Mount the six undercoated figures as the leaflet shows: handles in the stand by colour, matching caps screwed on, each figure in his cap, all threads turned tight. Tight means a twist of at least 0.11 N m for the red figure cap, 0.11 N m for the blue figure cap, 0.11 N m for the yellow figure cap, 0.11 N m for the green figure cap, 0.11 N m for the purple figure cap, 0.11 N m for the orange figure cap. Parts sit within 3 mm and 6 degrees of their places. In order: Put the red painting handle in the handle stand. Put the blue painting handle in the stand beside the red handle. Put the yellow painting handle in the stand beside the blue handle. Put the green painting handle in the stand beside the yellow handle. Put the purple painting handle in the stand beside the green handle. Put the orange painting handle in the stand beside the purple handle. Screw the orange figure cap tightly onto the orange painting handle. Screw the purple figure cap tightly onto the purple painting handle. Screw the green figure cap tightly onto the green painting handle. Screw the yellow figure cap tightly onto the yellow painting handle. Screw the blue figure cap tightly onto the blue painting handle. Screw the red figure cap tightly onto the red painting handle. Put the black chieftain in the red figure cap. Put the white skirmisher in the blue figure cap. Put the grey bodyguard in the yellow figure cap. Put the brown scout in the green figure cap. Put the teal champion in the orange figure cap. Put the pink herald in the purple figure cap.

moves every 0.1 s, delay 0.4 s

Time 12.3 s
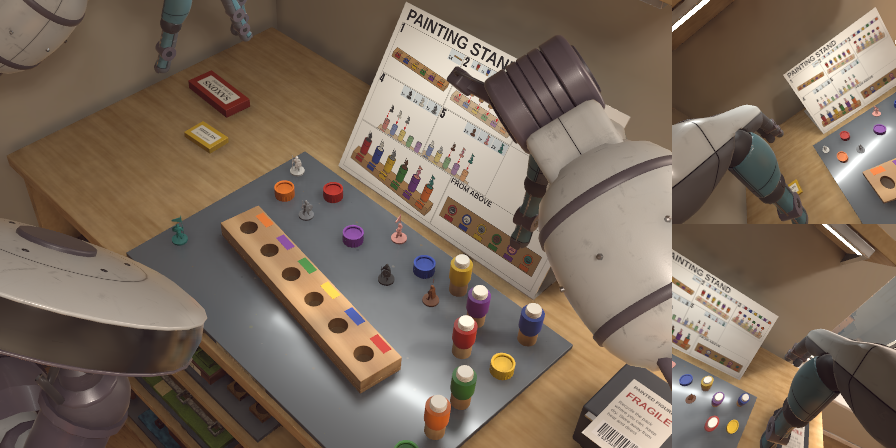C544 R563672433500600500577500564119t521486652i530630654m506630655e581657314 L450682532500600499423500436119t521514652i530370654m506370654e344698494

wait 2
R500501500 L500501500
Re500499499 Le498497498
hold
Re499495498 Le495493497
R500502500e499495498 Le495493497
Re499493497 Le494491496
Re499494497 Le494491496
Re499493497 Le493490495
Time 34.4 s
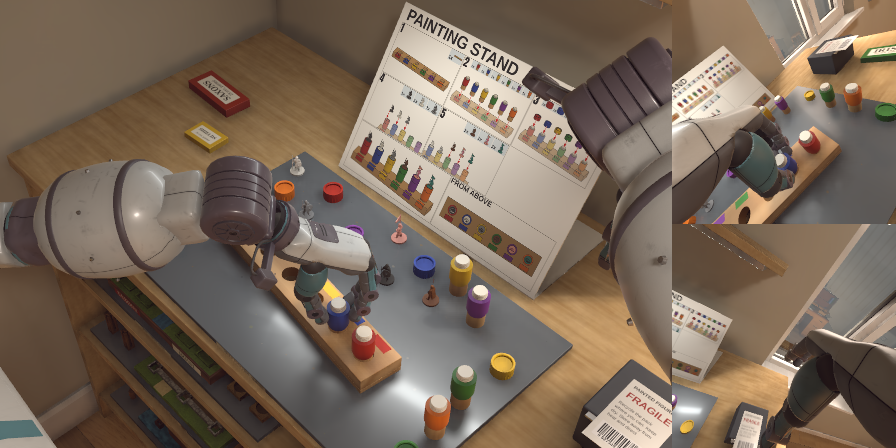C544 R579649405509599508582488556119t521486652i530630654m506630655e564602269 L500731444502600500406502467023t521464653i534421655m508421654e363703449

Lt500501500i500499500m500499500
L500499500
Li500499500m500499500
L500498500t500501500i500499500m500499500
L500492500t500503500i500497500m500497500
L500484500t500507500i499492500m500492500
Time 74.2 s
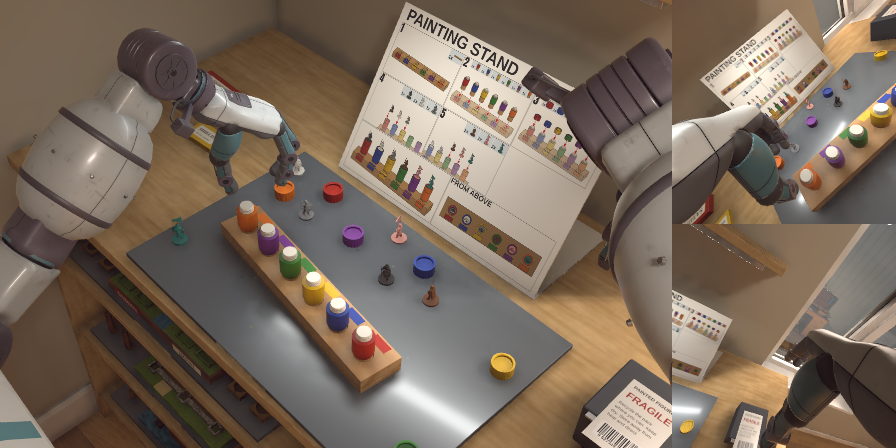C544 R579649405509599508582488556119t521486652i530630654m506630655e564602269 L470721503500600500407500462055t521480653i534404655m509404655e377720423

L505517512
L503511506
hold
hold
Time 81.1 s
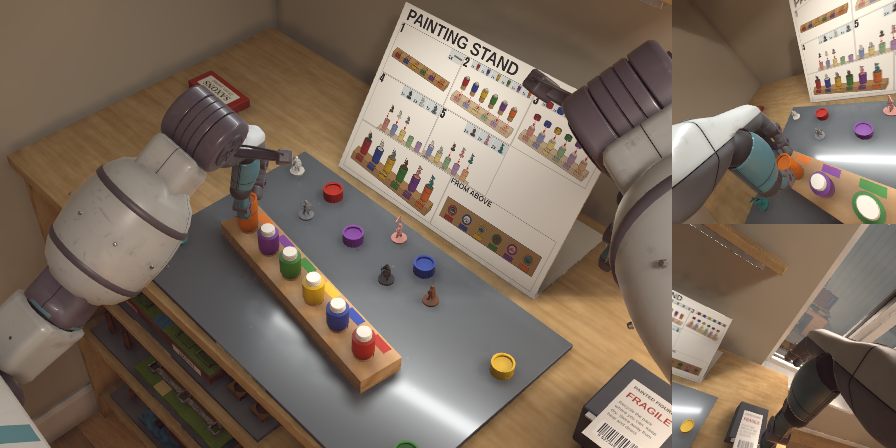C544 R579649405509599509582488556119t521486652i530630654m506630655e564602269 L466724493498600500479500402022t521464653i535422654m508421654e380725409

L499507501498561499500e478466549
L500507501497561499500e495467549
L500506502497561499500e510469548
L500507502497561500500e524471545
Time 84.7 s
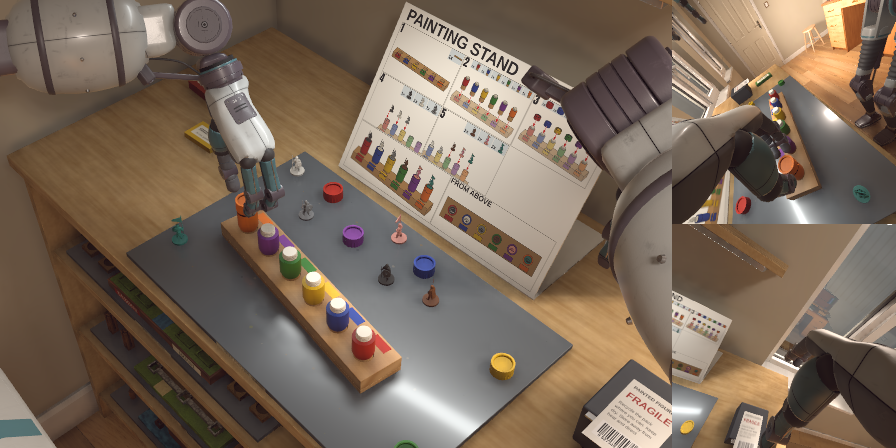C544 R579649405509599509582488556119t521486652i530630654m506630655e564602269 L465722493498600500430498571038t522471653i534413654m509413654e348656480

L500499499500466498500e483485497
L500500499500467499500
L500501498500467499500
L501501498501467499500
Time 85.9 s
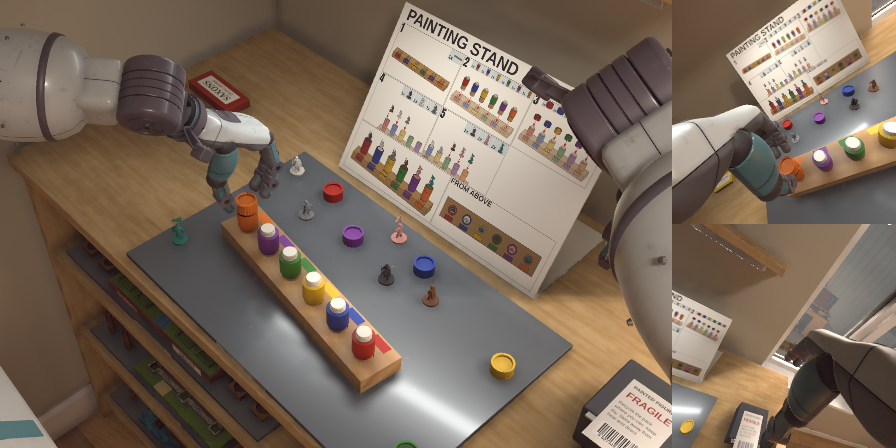C544 R579649405509599508582488556119t521486652i530630654m506630655e564602269 L465722493501600498433499426038t522471653i534413654m509413654e330653475

L501500499501468503500
L501499500502478502500e530515496
L502500499501481502500e524492511
L502500499500483501500e520466527
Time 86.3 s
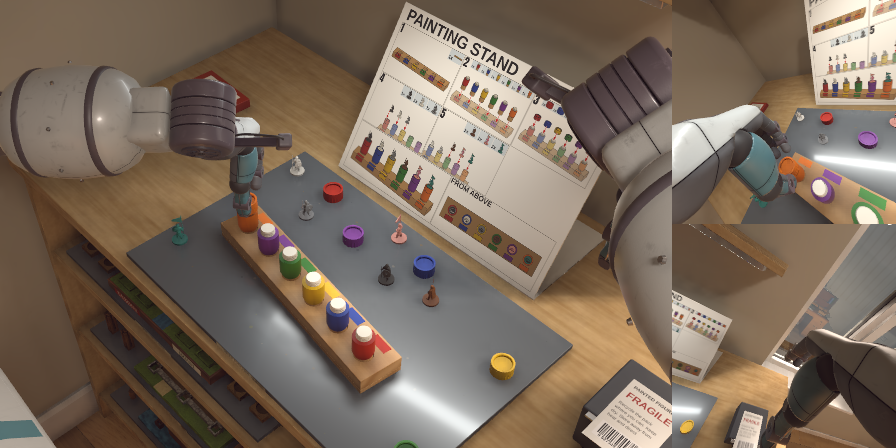C544 R579649405509599508582488556119t521486652i530630654m506630655e564602269 L466722493502600498506498400038t522471653i534413654m509413654e348673471

L501499501500484501500e518451534
L500500502500484501500e517451530
L500500501499484501500e519457524
L500500500499484501500e519463519
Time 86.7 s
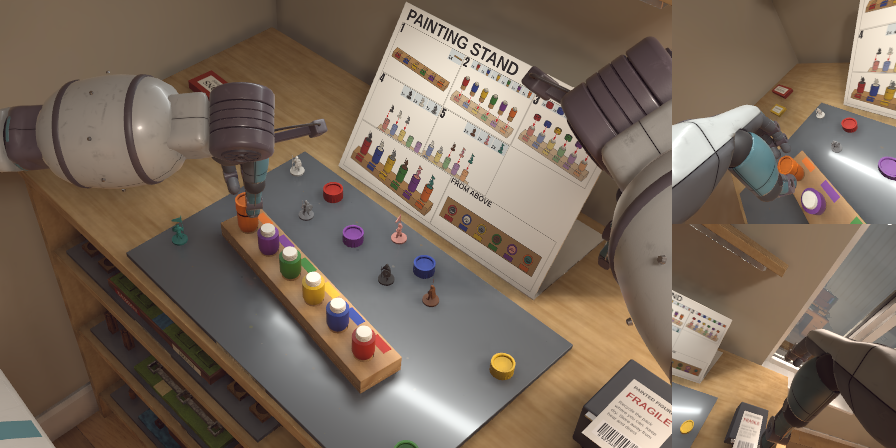C544 R579649405509599508582488556119t521486652i530630654m506630655e564602269 L466721492501600499537499407038t522471653i534413654m509413654e360680470

L499501500499482500500e521466517
L500501501499476500500e525466516
L500502501499471500500e528468513
L501501501499473501500e525476508
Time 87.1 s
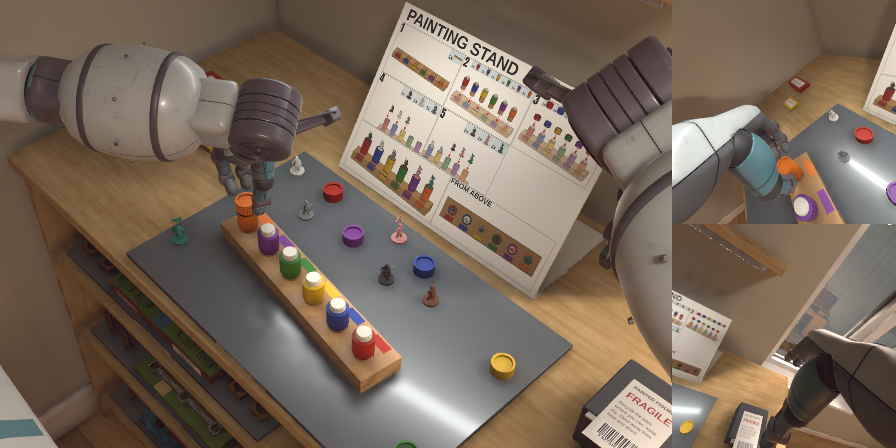C544 R579649405509599508582488556119t521486652i530630654m506630655e564602269 L466722493501600500557500418038t522471653i534413654m509413654e367661482

L501501500499480501500e518486504
L500501500499488501500
hold
hold
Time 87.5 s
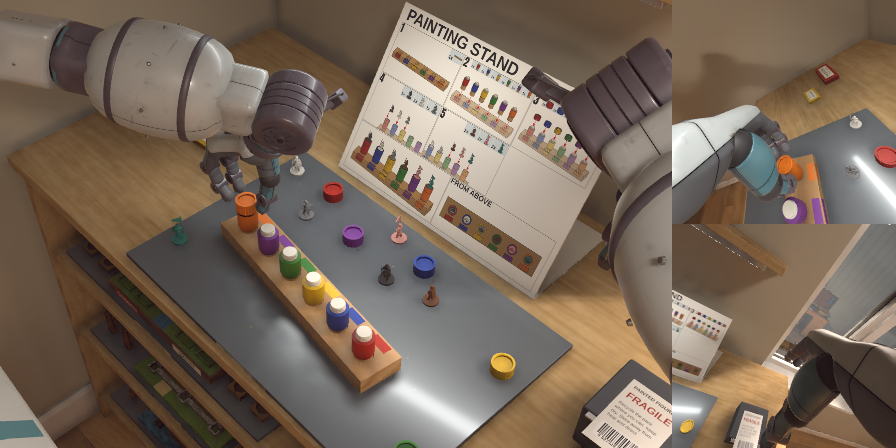C544 R579649405509599508582488556119t521486652i530630654m506630655e564602269 L466723493501600501581500442038t522471653i534413654m509413654e377648488

L501499500
hold
hold
hold
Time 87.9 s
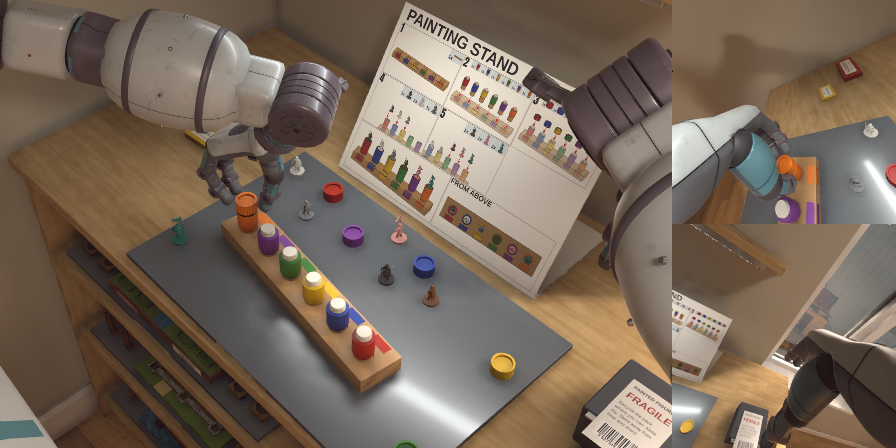C544 R579649405509599508582488556119t521486652i530630654m506630655e564602269 L466723493500600500589500455038t522471653i534413654m509413654e381645489

Lt500496500i500504500m500504500
Lt500493500i500508500m500508500
Lt500490500i500510500m500510500
Lt500492500i500505500m500505500
Lt500499499i499501499m500501499
Lt501487496i499506498m500506497
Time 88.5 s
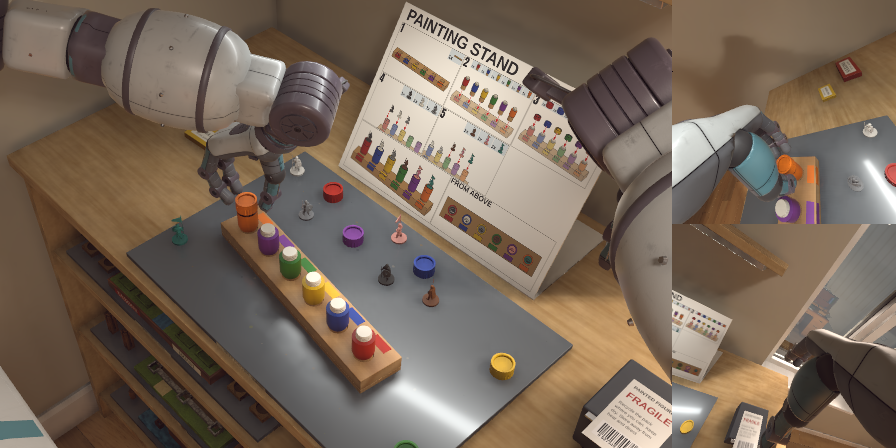C544 R579649405509599508582488556119t521486652i530630654m506630655e564602269 L466723493500600500589500454036t522470653i534414654m509414654e382645489

L500501500t502477492i498511496m499512495
L500501500500501500500t503471491i498514496m499514495
L499504500500509500500t502473491m499514494
L498508499499520500500t502473491i498514496m499515494e490493502
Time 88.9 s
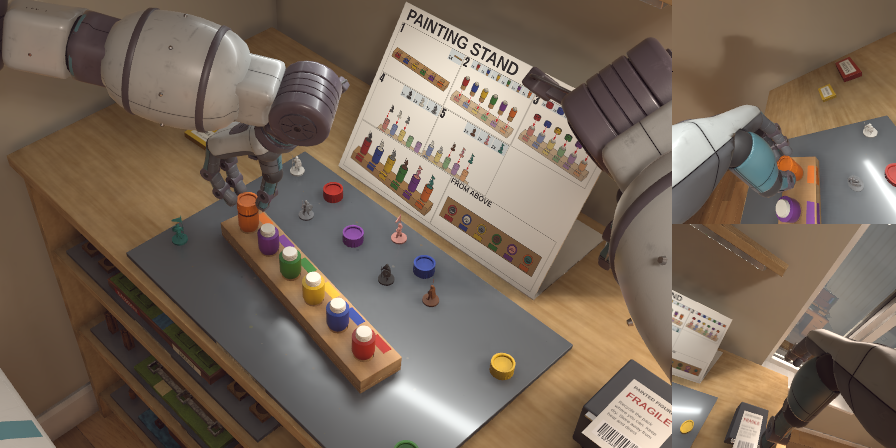C544 R579649405509599508582488556119t521486652i530630654m506630655e564602269 L466723493500600500589500454026t522466653i534421654m509419655e382645489

L498509499499535500500e480487504
R500500501 L498508500500549500500e469482504
L498507500500557500500e458480502
L498507500500560500500e449479500
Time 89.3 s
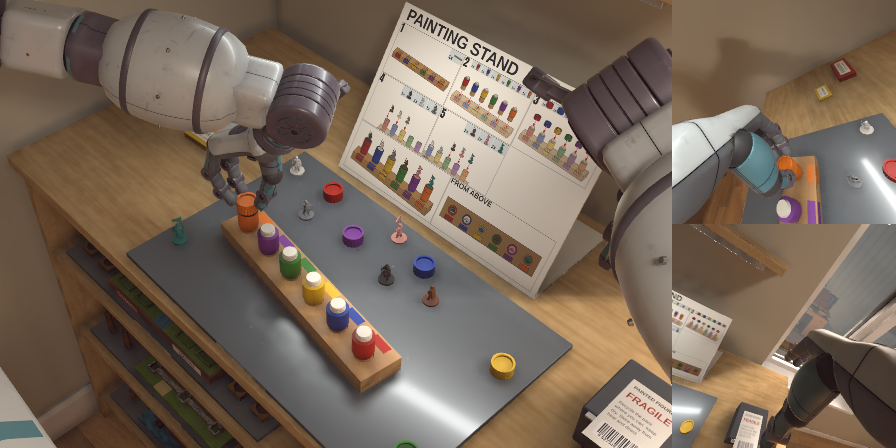C544 R579649405509599508582488556119t521486652i530630654m506630655e564602269 L466723493500600500585500447022t522463652i534422654m508420654e381645489

L497507500499561499500e443479496
L497508500499561499500e439479493
L497507500499560498500e442480489
L497508500499558498500e449481488
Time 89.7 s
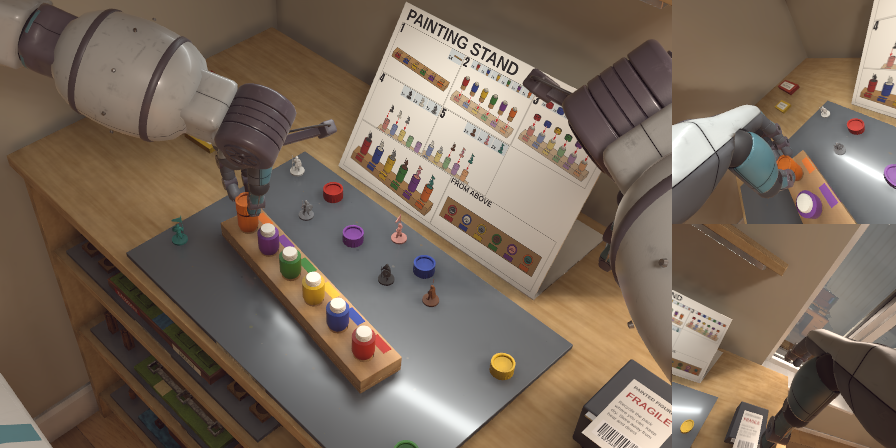C544 R579649405509599509582488556119t521486652i530630654m506630655e564602269 L466724493499600500533500406022t522463652i534423654m508420654e370638490

L497508501499552498500
L497508502499545499500
L498508502499539499500
L498508502499534499500
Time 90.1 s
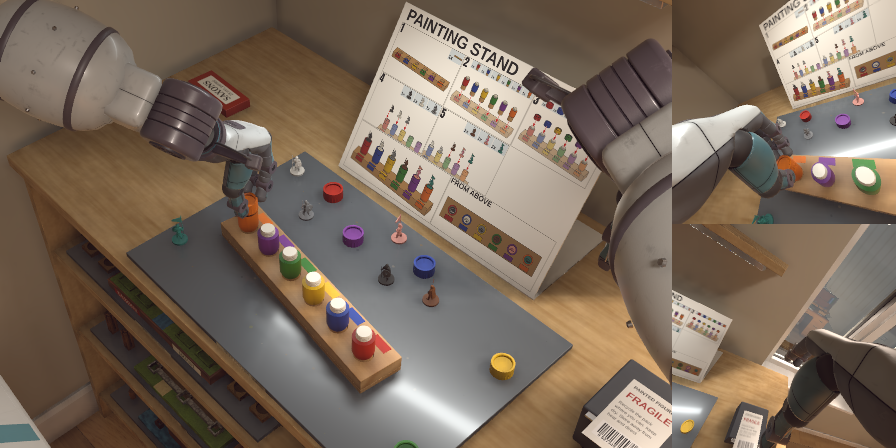C544 R579649405509599509582488556119t521486652i530630654m506630655e564602269 L466724492498600500452499412021t522464652i534423654m508420654e349629489

L498508502499530499500
L498508502498528500500e502491502
L498508503498526500500e507490504
L499508503499523500500
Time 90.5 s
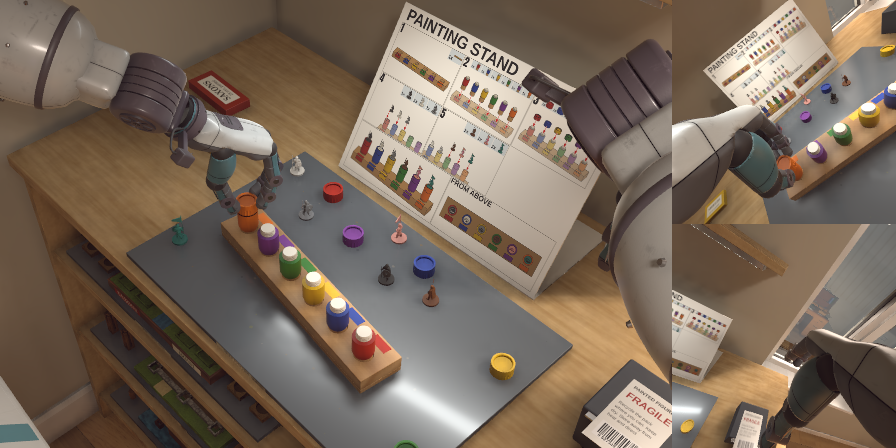C544 R579649405509599508582488556119t521486652i530630654m506630655e564602269 L466724492499600501410499456021t522464652i534423654m508420654e337623486

L499508502499522500500
L499508502499523500500
L499508502499525500500
L499508502500528501500e512514503
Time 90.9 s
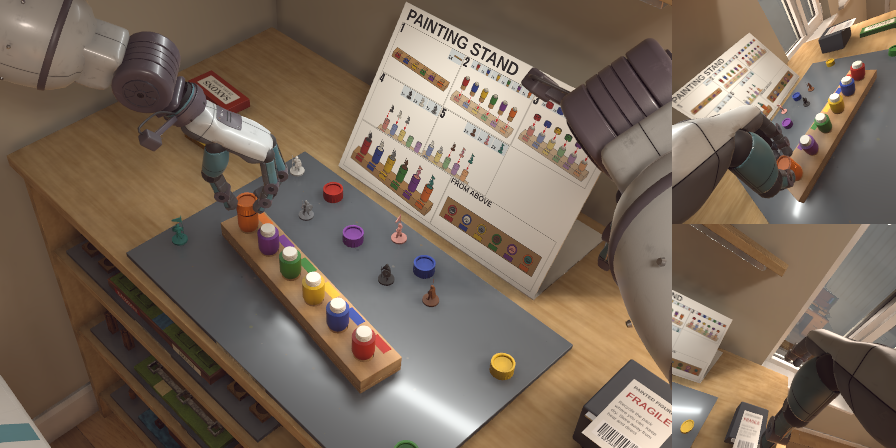C544 R579649405509599508582488556119t521486652i530630654m506630655e564602269 L465724493500600500400500492021t522464652i534423654m508421654e337619486

L499508502500532501500
L500509502499538501500
L500508502499543500500
L500509501499550501500e545514509
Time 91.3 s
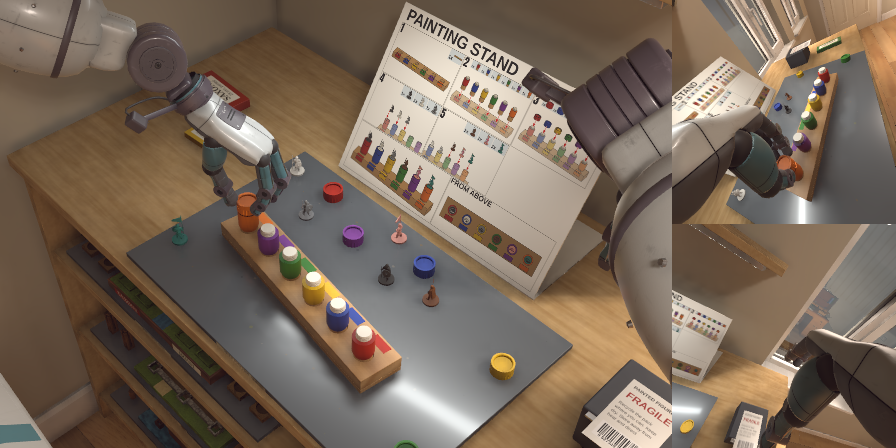C544 R579649405509599508582488556119t521486652i530630654m506630655e564602269 L465724493500600500403500525021t523463652i534423654m508421654e340619487

L500509501500556501500e555512510
L501508501500559502500e562510509
L501509501500559502500e562509507
L501508501500553502500e556506504
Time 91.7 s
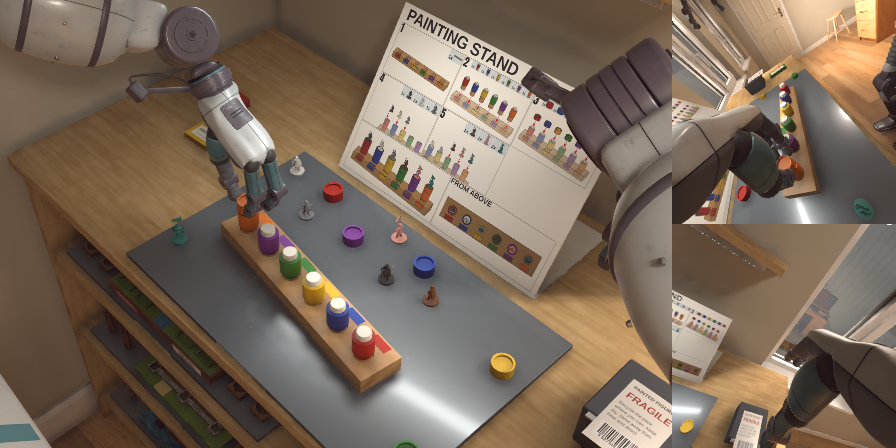C544 R579649405509599508582488556119t521486652i530630654m506630655e564602269 L465724493501600500430501572021t523463652i534423654m508420654e348625489

L501508500500545503500e546504502
L500508501500533503500e533502500
L500509500500522502500e523502500
L500508500500512501500
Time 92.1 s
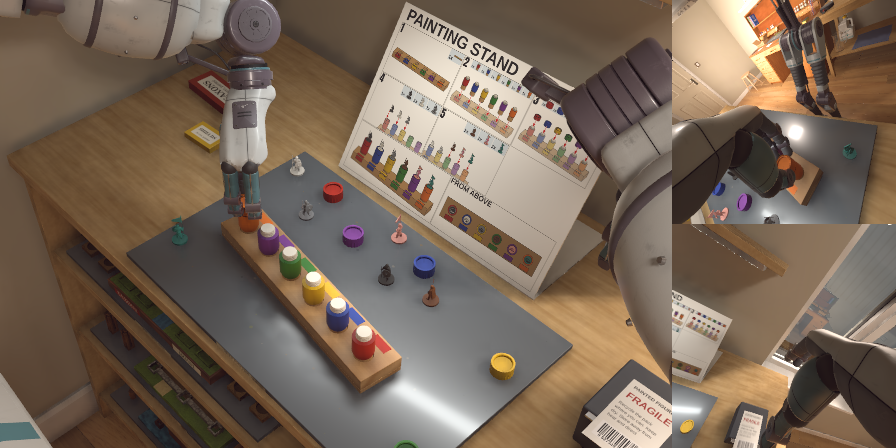C544 R579649405509599508582488556119t521486652i530630654m506630655e564602269 L465724493502600500503500600021t523463652i534423654m508420654e369628492

hold
hold
hold
L500504500t501483495i498508497m500509497
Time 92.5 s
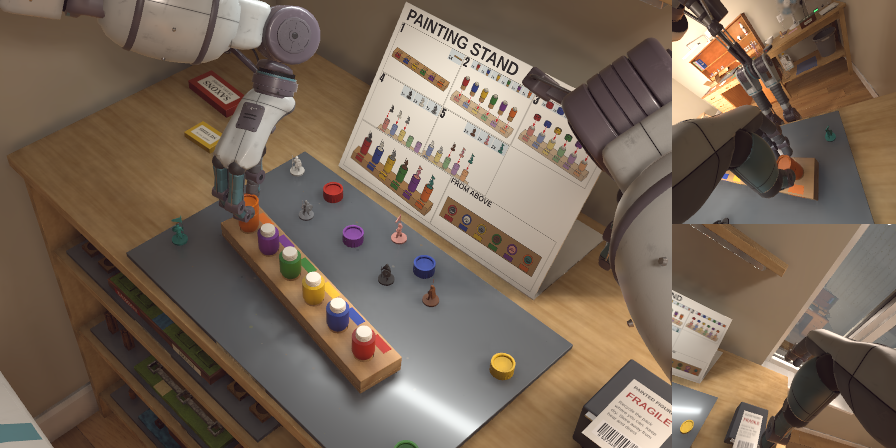C544 R579649405509599508582488556119t521486652i530630654m506630655e564602269 L466724493501600499543500590021t523463652i534423654m508420654e382628493

L500500500t500497500i500501500m500502500
Lt500501500i500499500m500499500
L500501500
Li500499500m500499500
L499501500500498500500t500500499m500499500
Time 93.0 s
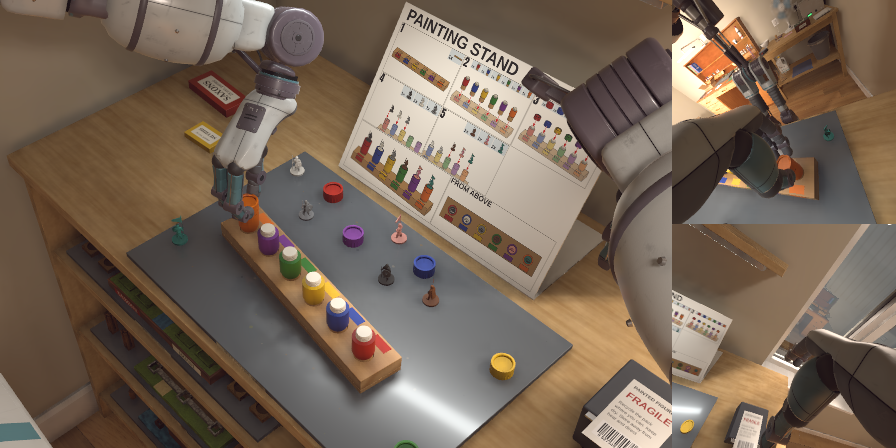C544 R579649405509599508582488556119t521486652i530630654m506630655e564602269 L466724493500600499545500589022t523464652i534422654m508420654e383628493

L500499500500489500500t500503500i500496500m500496500
L500497500500477501500t499506500i499492500m501494500
L499496500500462500500e470498500
L498496500500450500500t499502500i499497500m501498500e454496498
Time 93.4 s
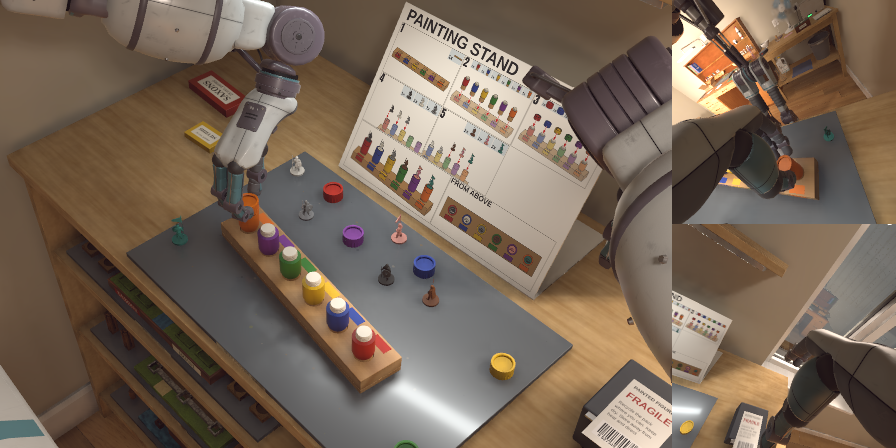C544 R579649405509599508582488556119t521486652i530630654m506630655e564602269 L466724493500600499545500589026t523466653i535421654m508419654e383628493

L497497500500443499500t499500501e444495495
L497499500499441499500
L498500500499442498500e442492490
L499501500500445498500
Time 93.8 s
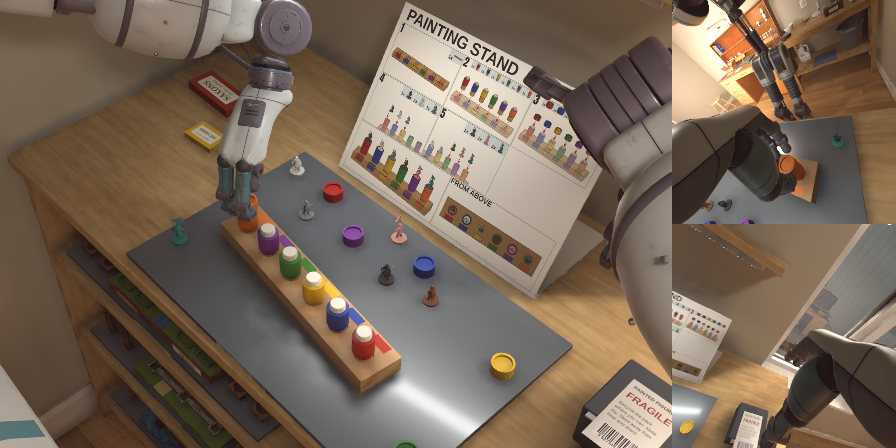C544 R579649405509599508582488556119t521486652i530630654m506630655e564602269 L466722493499600500517500598037t522471653i534413655m508413654e376628493

L499501499500451498500
L500500499500457498500
L499500499500464498500e475489493
L500500499500469498500
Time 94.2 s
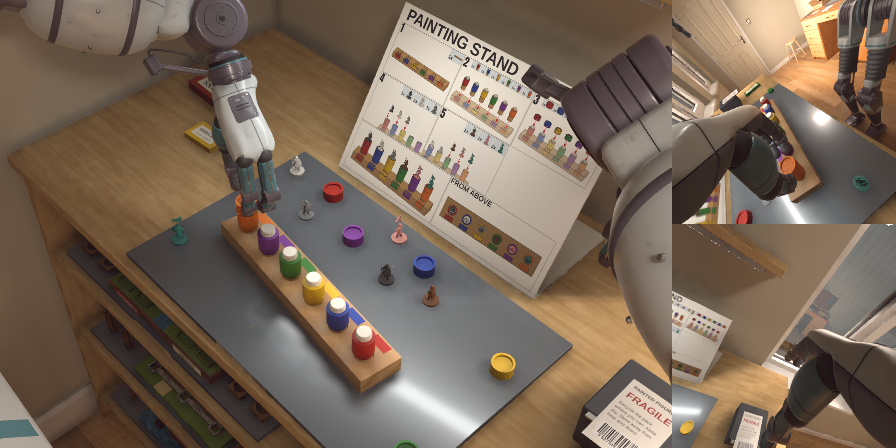C544 R579649405509599509582488556119t521486652i530630654m506630655e564602269 L465722494498600500441499581037t522471653i533413655m509413654e355625490

L499500499500473499500
L499501499501475499500
L500500500501476499500
L500501499500477499500
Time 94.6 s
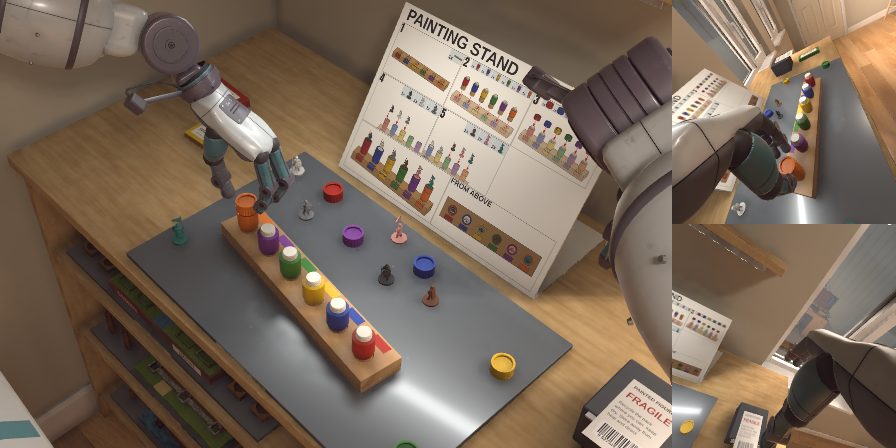C544 R579649405509599508582488556119t521486652i530630654m506630655e564602269 L465722493498600499405499532037t522471654i533413655m509413654e341621487

L500501499500476500500
L500501499501473500500
L500500500501470500500
L500500500501467500500
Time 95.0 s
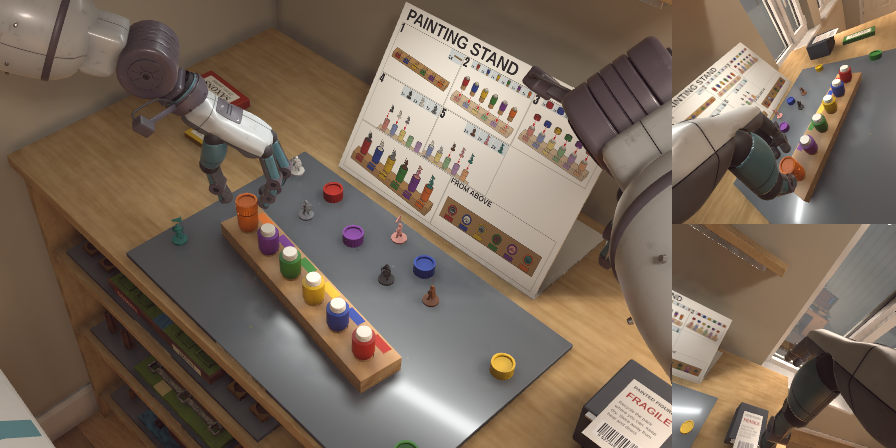C544 R579649405509599508582488556119t521486652i530630654m506630655e564602269 L465722493499600499400499496037t521471654i533413655m509413654e336619486

L500500500501463500500
L501501500501457500500
L501501500501452501500
L502501499501446501500
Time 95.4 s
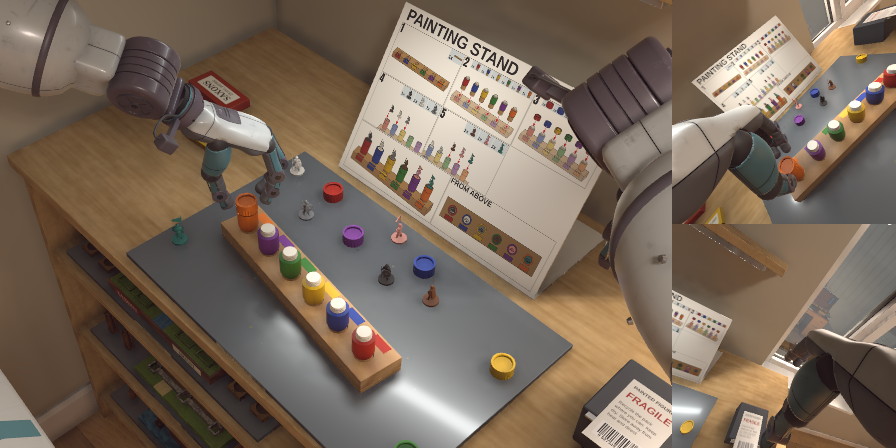C544 R579649405509599508582488556119t521486652i530630654m506630655e564602269 L465722493500600499408499460037t521471654i533413655m509413654e335621485

L501500499501442502500e554523512
L501501500501440502500
L501501500501440503500e563520508
L501501499500441503500e560518504
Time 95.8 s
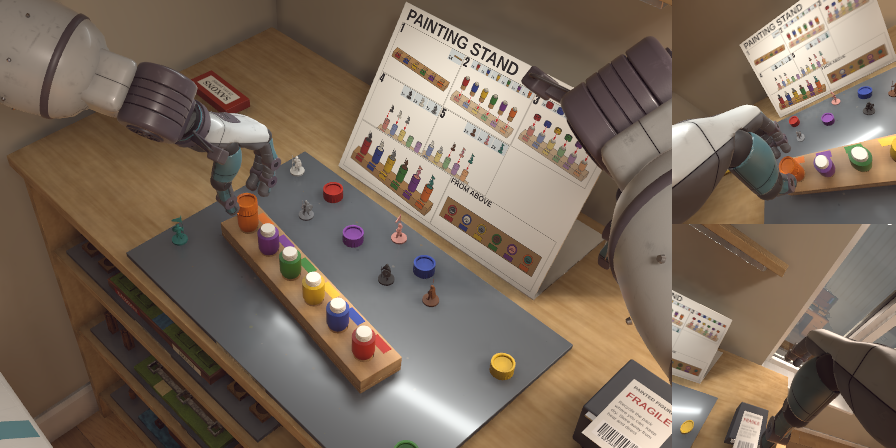C544 R579649405509599508582488556119t521486652i530630654m506630655e564602269 L465722493501600498446499416037t521471654i533413655m509413654e342627487

L501501499500444503500
L500504499500451503500
L500505499500461503500e531518496
L501504500500473502500e521509498
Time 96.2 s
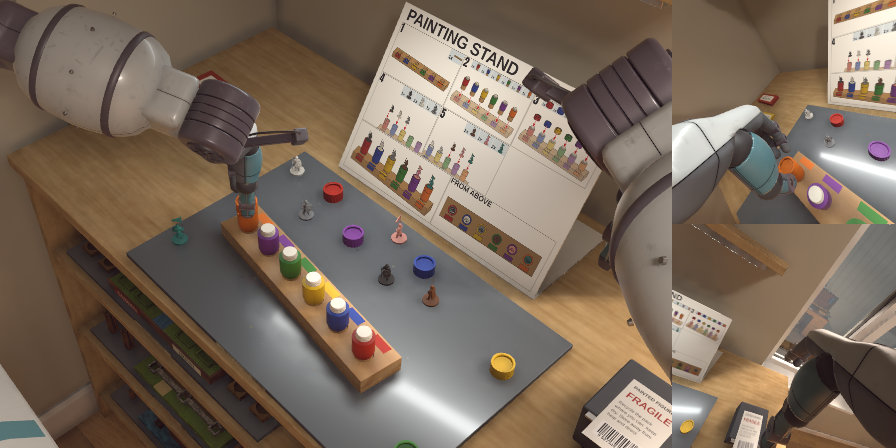C544 R579649405509599508582488556119t521486652i530630654m506630655e564602269 L465722493502600498525498403037t521471654i533413655m509413654e362636490

L500502500499483502500e514504499
L499502499499492502500
hold
hold
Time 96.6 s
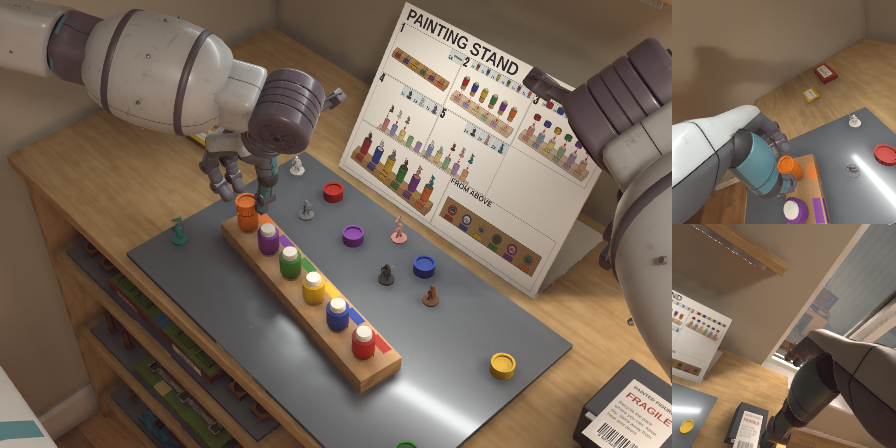C544 R579649405509599508582488556119t521486652i530630654m506630655e564602269 L466723493501600500581499441037t521471654i533413655m509413654e378644489

hold
Lt500498500
Lt500495500i500504500m500504500
Lt500492500i500507500m500507500
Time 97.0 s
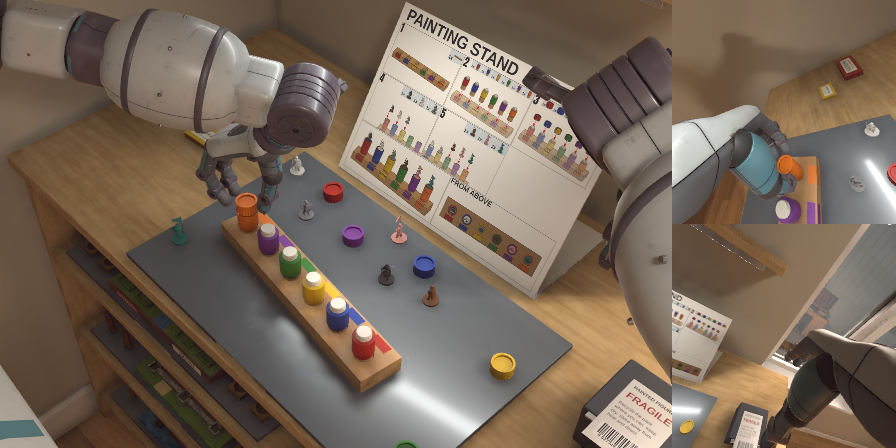C544 R579649405509599508582488556119t521486652i530630654m506630655e564602269 L466723493500600499589500455037t521471654i533413655m509413654e381645489

Lt500495500i500510500m500510500
Lt500499500i500505500m500505500
Lt500492498i500502499m500501499
Lt502479494i499506498m500505497
Lt503469490i498511496m499510495
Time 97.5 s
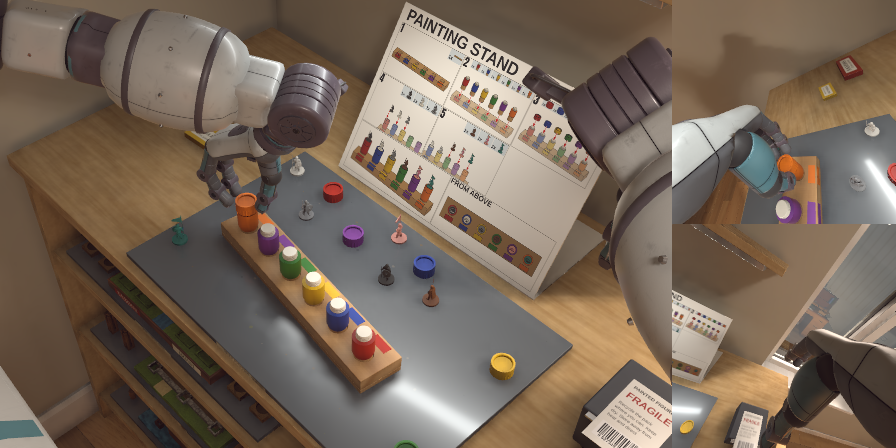C544 R579649405509599508582488556119t521486652i530630654m506630655e564602269 L466723493499600499589500454029t522466654i533417655m509416654e381645489

Lt503470489i498514495m499513494
L500502500500508500500t503471490i498516495m499515494
L500505500500520500500
L499505500500536500500m500514495e481487503
